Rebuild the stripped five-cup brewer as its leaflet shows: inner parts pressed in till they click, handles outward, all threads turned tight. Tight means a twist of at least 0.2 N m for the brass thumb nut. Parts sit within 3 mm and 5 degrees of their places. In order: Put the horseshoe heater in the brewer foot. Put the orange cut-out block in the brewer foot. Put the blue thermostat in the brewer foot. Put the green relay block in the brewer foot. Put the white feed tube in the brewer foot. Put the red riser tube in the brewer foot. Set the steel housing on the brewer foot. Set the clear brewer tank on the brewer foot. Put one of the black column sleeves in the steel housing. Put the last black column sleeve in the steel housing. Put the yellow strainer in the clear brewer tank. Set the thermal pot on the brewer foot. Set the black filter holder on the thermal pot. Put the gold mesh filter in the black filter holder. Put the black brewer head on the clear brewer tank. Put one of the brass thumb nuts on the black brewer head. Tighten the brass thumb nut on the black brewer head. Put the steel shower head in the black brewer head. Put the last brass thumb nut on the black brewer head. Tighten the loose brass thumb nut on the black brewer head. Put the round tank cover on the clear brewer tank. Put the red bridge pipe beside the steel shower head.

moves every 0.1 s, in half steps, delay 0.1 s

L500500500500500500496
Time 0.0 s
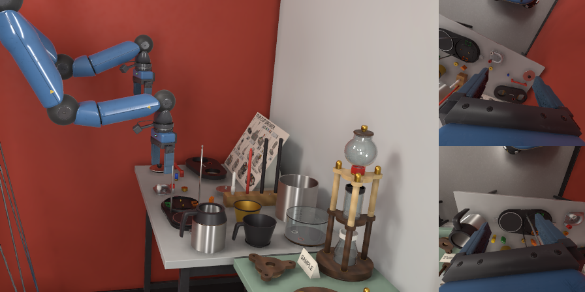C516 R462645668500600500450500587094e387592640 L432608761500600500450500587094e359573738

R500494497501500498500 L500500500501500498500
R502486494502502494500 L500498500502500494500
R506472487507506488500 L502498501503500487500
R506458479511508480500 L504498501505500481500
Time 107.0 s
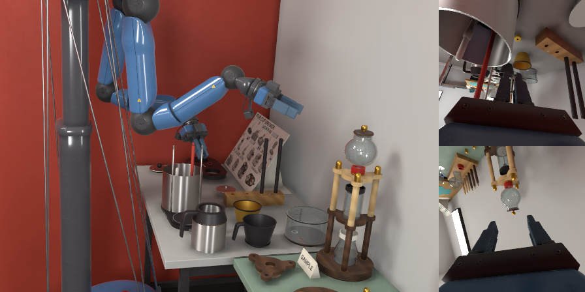C516 R568584630585537464539500592055e448601659 L497646719542571444580499559013e394599767

R512608520511520522500 L527430581489466491500
R512608520512520520500 L528432584490466490500
R512606520514520521500 L526434585492466488500
R509606520514520521500 L526434585492466488500
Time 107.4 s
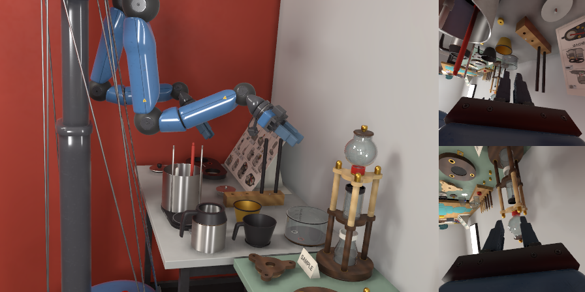C516 R570607634572553455553500585028e452601659 L503630736560564451563500577013e388597763

R509604520515520520500 L525432587494464488500
R510606523517520521500 L527432588494464488500
R510606523518520519500 L527432588494466488500
R510604523517520517500 L527432588496466486500
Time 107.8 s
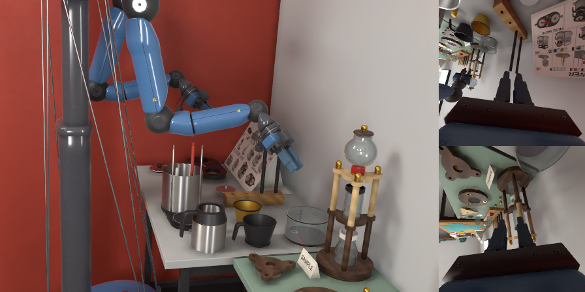C516 R573631638555568452566500575024e461599661 L508615755576555466541500591013e387596757

R510604523517520517500 L524432588498466486500
R510602523519518518500 L523432590498464486500
R508592522519516515500 L523432590498464486500
R508580519514514511500 L523432590498466486500
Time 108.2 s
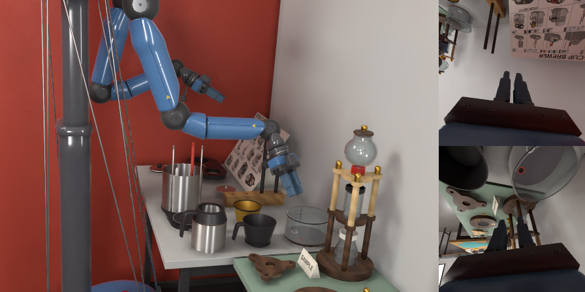C516 R575652643540579453576500565024e474595662 L513602772586547483519499598013e392598754

R506558515511510509500 L523430590500466487500
R502534510508506506500 L521432589501466486500
R500514503 L518432589501466486500
L517430591503464487500
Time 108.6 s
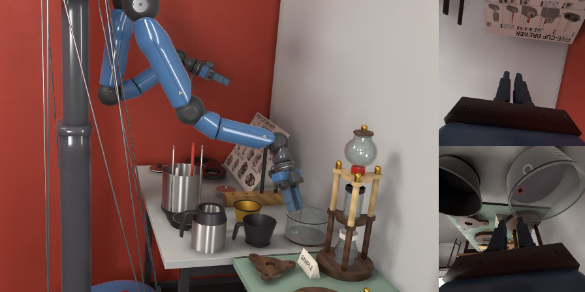C516 R576668646528586458582501557024e484591663 L519585795593537509490500600013e401600756

R497498500501500498500 L518430589506464487500
L518434586506466487500
R500500500 L516440579504470488500
L512448568503474490500
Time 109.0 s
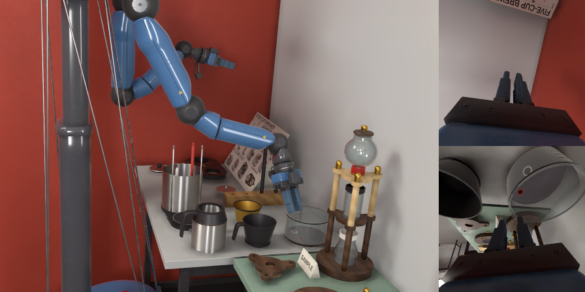C516 R576668646529587459582500557024e484591663 L523570814590527534465499594013e414601763

L508464547502480494500
L506478528503488497500
L501488511
hold
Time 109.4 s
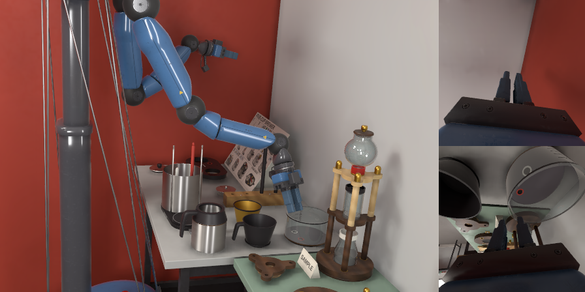C516 R576668647529587459582500557024e484591663 L525562826585521548451500587013e422601767

hold
L500500500
R500502500
R500506500
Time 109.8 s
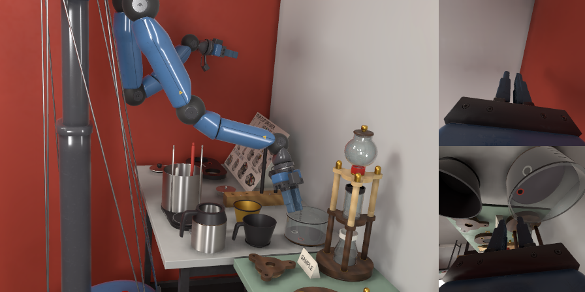C516 R576668646529587459582500557024e484591663 L525561826585521548451500587013e422601768

R498508499
R498516499
R498524499
R498528499
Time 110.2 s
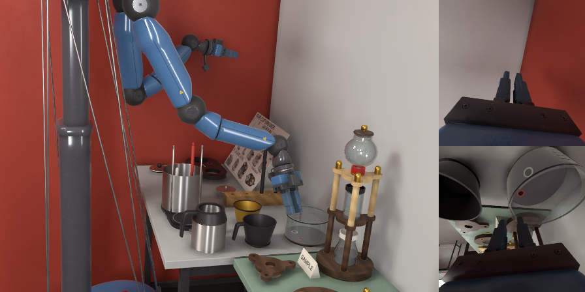C516 R576670646529587459582500557024e485590663 L525561826585521548451500587013e422601768

R501528498499498502500
R501528498
R500524500500500500500
R497518500
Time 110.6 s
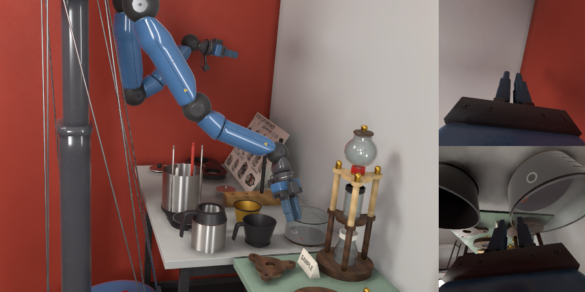C516 R576677646528587459582501558024e490588664 L525561826585521548451500587013e422601768

R499510502
R500506500
R500502500
hold
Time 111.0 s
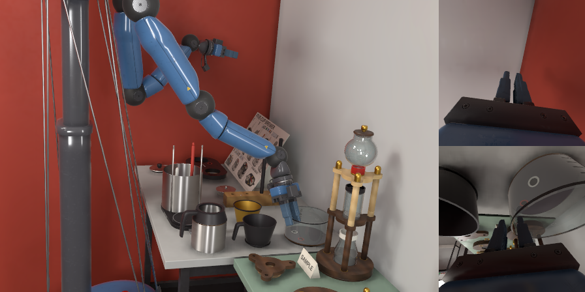C516 R576680646528587459582500557024e492586664 L525561826585521548451500587013e422601768

R500498500500500500476
hold
hold
hold
hold
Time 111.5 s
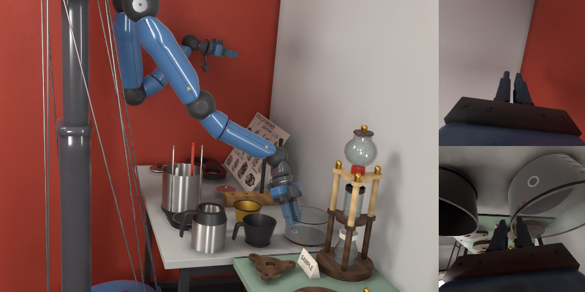C516 R576680646529587459582500557015e492586664 L525561826585521548451500587013e422601768

hold
hold
hold
R499492502
R497480503500496500500
